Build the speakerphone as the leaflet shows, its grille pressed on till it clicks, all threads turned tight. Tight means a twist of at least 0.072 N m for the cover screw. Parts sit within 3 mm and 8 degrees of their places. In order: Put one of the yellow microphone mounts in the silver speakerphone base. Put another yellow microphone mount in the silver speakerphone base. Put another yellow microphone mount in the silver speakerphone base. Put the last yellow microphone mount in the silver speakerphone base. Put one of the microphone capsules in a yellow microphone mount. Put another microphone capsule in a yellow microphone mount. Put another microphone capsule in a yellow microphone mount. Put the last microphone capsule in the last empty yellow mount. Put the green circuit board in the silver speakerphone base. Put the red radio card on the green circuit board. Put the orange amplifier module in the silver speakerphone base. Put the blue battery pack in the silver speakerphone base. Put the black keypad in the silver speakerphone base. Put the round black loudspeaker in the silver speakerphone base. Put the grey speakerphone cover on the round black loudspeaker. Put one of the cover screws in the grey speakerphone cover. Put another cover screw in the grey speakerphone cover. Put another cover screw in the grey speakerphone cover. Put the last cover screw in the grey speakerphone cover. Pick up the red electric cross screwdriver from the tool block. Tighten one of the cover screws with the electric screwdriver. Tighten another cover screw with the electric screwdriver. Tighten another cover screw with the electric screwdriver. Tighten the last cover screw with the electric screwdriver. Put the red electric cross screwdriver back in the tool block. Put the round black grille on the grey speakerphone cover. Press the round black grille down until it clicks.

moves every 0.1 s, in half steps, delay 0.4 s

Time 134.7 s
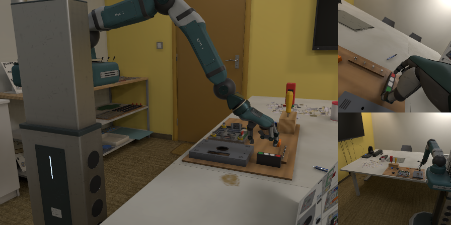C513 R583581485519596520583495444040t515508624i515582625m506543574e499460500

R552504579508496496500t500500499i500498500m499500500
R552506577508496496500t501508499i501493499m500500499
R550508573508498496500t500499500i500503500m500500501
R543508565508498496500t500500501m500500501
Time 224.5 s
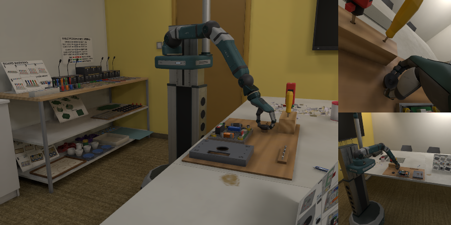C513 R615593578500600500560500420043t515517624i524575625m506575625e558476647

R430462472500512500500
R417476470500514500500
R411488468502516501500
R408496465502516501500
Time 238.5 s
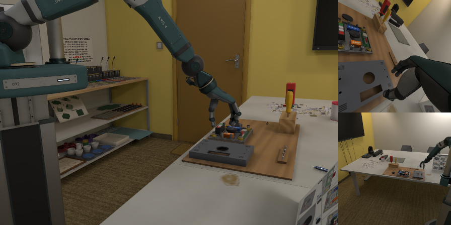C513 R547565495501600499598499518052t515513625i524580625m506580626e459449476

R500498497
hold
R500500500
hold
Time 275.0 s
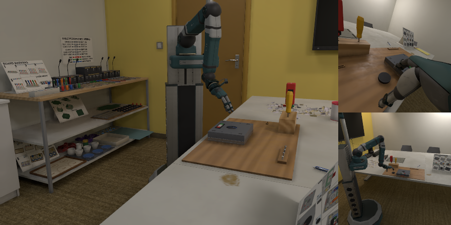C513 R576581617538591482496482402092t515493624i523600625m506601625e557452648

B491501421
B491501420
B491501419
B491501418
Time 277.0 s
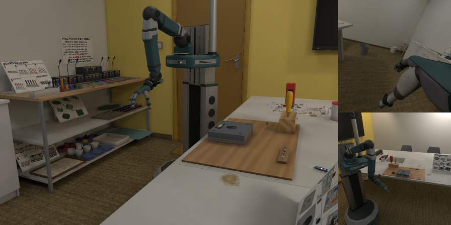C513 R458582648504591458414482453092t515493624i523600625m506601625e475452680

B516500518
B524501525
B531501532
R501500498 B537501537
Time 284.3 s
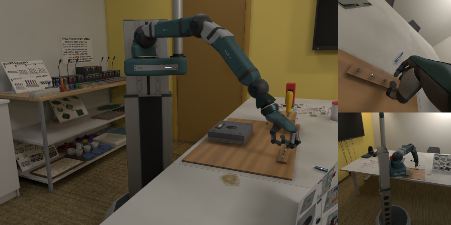C513 R603591492496600504573506432007t518531606i518563608m506543574e533479552

hold
R502502504500498500500
R505506509
R507514511500498500500
R505522507
R502522501
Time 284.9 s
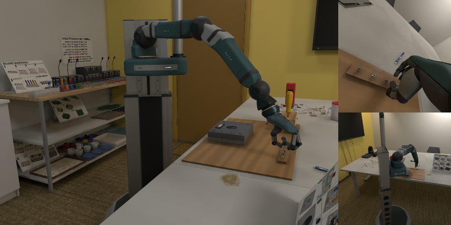C513 R604592492496600504573506432007t518531606i518563608m506543574e533480552

R500516500
R500508500
hold
hold
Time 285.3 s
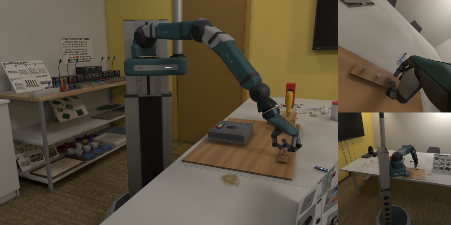C513 R605595494496600504574506433007t518531606i518563608m506543574e534483553

Rt500502500i500497500
Rt500505500i500495500
Ri500495500
Ri501495500
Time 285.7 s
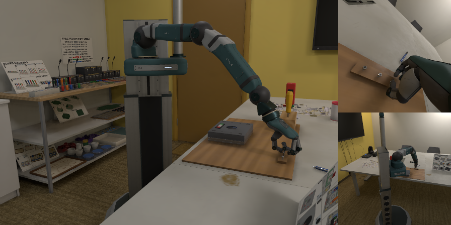C513 R605597494496600504574506433007t518531606i518563608m506543574e534485553

Ri501495500
Rt500501500i501495500
Rt500497500i500495499
Rt500499500i500499499
Rt500501499i500499499m500500498
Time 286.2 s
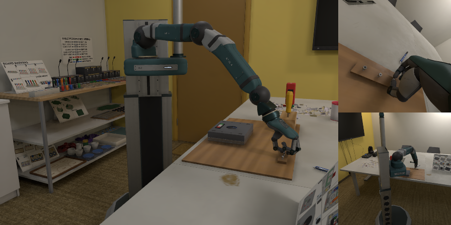C513 R605597494496600504574506433000t518535606i518558608m506543574e534485553

R500496500t500503499i500498499m500500497
R500488500m500500497
R500484500m500500497
R500482500m500500497
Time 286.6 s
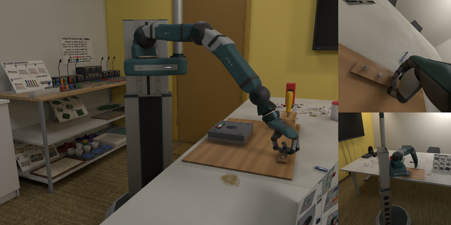C513 R605597494496600504574506433000t518534606i519554608m506543574e534485553

R492482507
R484480518
R468478534
R452478551500498500500
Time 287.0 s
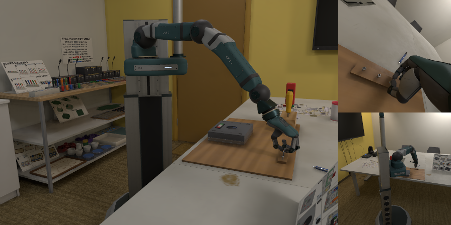C513 R605595494496600504574505433000t517535606i519554608m506544571e534483553

R439478564
R433482569
R431484571
R431486571502498501500
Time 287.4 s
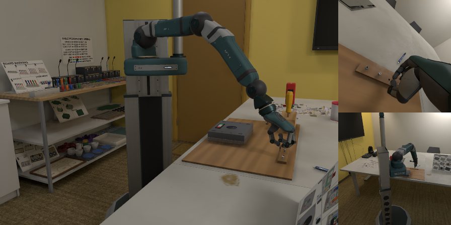C513 R601591498496600504574505433000t517535606i519554608m506544568e534474554

R431486571t500503499
R431486571502498501500i501497498m500500499
R431486571
R431486571502498501500m500501498
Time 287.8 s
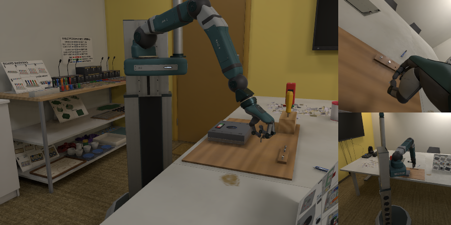C513 R587587512497600503575504434000t517535606i519554608m506544568e531457557

R439490564
R447496557502498501500
R456502546
R467508535502498501500i500497499
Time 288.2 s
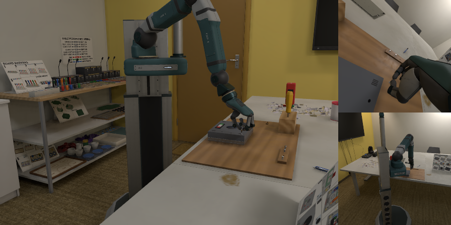C513 R572584528496600503575505435000t517535607i519554608m506544568e528446561

R480514522
R493516509m500499501
R499512502
hold
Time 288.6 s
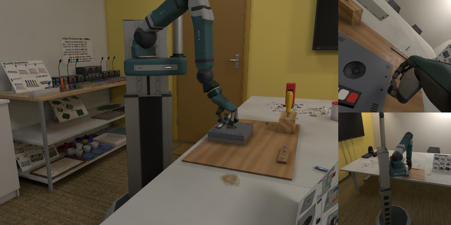C513 R560582540496600503576505436000t517535607i519554608m506545566e527441563

hold
R500500500499494504500
R502502501498490509500
R502502501498492506500
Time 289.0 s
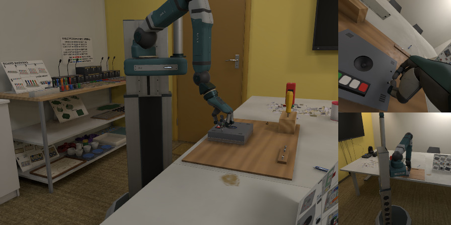C513 R557585543496600504577506436000t517535607i519554608m507544567e528443563

R500502500
R500504500500500500500
R500506500
R500506500
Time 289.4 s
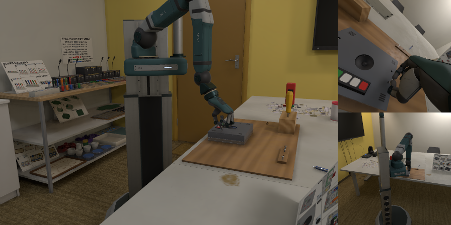C513 R557586543492600503579508439000t517535607i519554608m507544567e528443563

R500504500
hold
hold
hold
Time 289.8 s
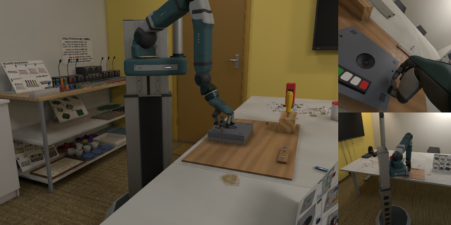C513 R557586543492600502580508440000t517535607i519554608m507544567e528444563

R499504502
R499506502
R502506501
R500506500
R500506500
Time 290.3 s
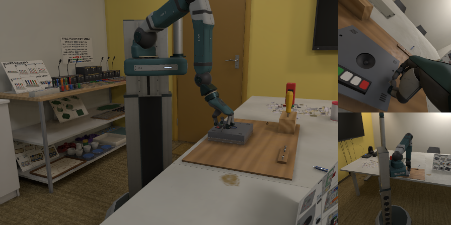C513 R557587543492600502580508440000t517535607i519554608m507544567e529445563

R500506500
R500506500
R500506500
Rm500500501
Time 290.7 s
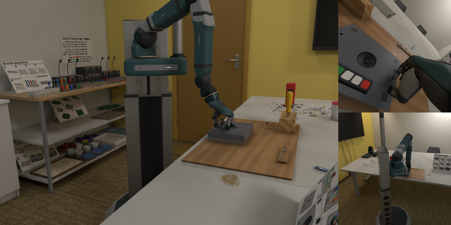C513 R557589544492600502580508440000t517535607i519554608m507544567e529446562

hold
Rt501503499
hold
Rt501502499i501498499
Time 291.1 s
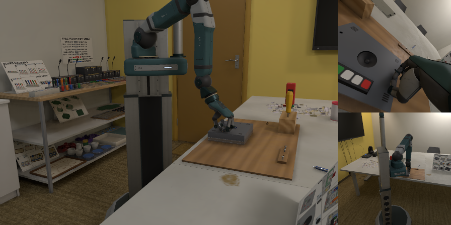C513 R557590544492600502580508440000t517535607i519554608m507544567e530447562

Rt500501500i500499500
Rt500499500i500501500
Rt500496501i499503500
Rt500494500i499506500
Rt500496500i499509500m500500502
Rt500499499i499507499m500499503
Rm500499504
R500498500m500500504
R501486498
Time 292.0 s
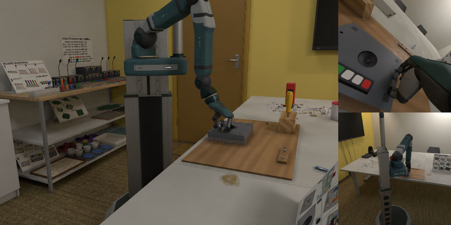C513 R557590544492600502580508440004t517532607i518557608m507544568e530447562

R505476494
R515478478500502500500
R527484460500504500500
R540492440501506498500
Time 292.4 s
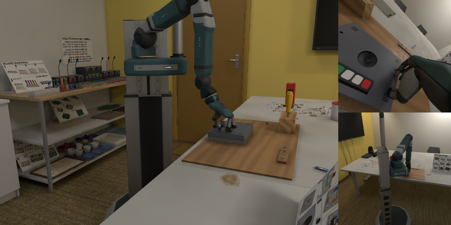C513 R557590544492600502580508440007t517531606i518563608m507543572e530447562

R550498427500508497500
R552502421500508497500
R555502418500506497500
R555502418500506497500
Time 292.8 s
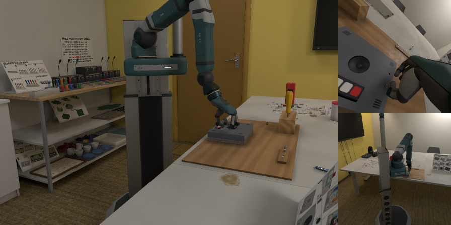C513 R561586539492600503579508439008t517531606i518564608m507543574e528444562

R555504418500506497500
R555504418500506497500
R555504418500506497500
R553504420
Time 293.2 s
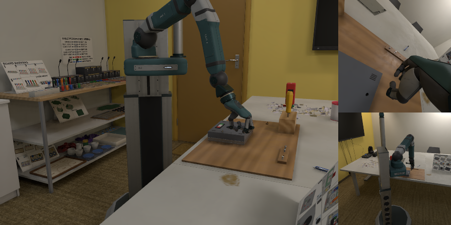C513 R572586522493600503575507435008t517531606i518564608m507543574e528449558

R551506423498504499500
R546506429498504496500
R540508440498504496500
R531512451
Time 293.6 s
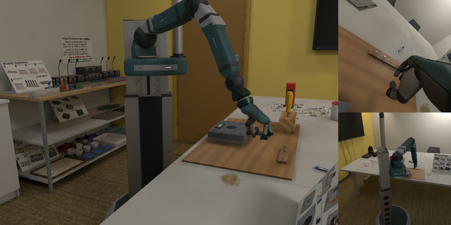C513 R585587504495600504572507431008t517531606i518564608m507543574e529459554

R524514463498502499500
R515514478
R505514491
R501510498
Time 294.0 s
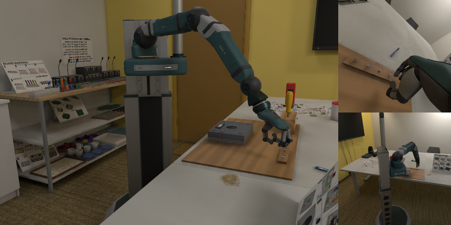C513 R595588489496600504570506429008t517531606i518564608m507543574e530473550

hold
R500500500
hold
R500500500
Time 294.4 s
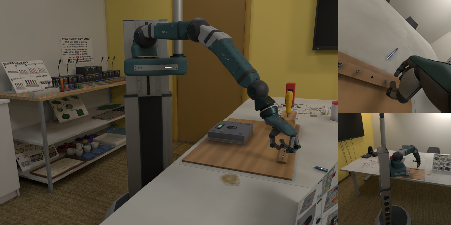C513 R599592483496600504570506428008t517531606i518564608m507543574e530483549

R505504507
R510510510500498500500
R507518508
R502522504
R502518501
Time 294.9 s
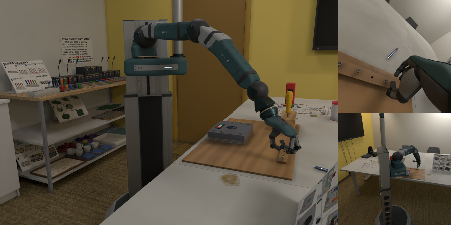C513 R599592483496600504570505428008t517531606i518564608m507543574e530483549

R500514500
R500508500
hold
hold
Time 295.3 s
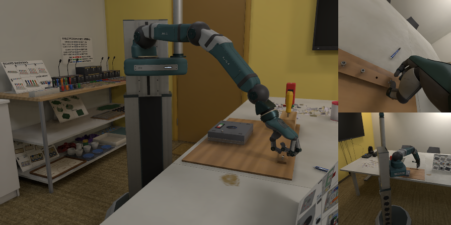C513 R600595485496600504570505429008t517531606i518564608m507543574e531486550

hold
Rt500505500i500495500
hold
hold
